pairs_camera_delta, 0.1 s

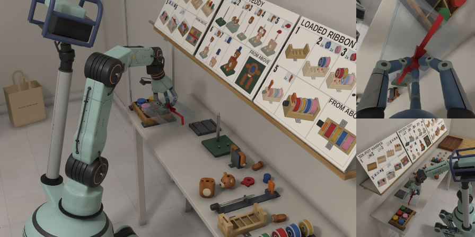R -43 -66 2016, 26 74 62, 77 -55 33, 18, tips 0 -18 145, 14 8 144, -15 8 145. Base. Camera 1065, 0 -87 -48

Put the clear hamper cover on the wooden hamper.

position x=-18 y=-19 z=+35 rotation rx=+0.3 ry=+0.5 rz=+0.7 grip=-15 thumb thumb_x=+0 thumb_y=+6 thumb_z=-2 index index_x=-10 index_y=-4 index_z=-5 middle middle_x=+10 middle_y=-3 middle_z=-5
